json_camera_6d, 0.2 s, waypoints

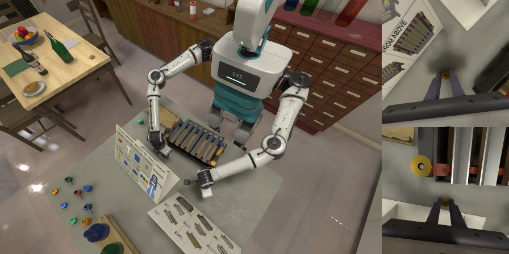R -163 181 1009, 4 51 86, 78 52 -35, 25. L 72 347 898, 4 51 86, -20 -84 50, 26. Base. Camera 986, -5 -51 -86
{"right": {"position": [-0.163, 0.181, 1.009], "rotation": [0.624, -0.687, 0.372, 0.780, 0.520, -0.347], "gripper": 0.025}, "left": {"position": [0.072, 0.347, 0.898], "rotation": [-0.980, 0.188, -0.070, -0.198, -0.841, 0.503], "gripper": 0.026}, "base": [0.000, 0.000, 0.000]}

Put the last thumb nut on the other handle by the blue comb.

{"right": {"position": [-0.164, 0.164, 0.982], "rotation": [0.624, -0.688, 0.371, 0.780, 0.521, -0.347], "gripper": 0.000}, "left": {"position": [0.078, 0.317, 0.872], "rotation": [-0.963, 0.249, -0.105, -0.268, -0.826, 0.497], "gripper": 0.001}, "base": [0.000, 0.000, 0.000]}
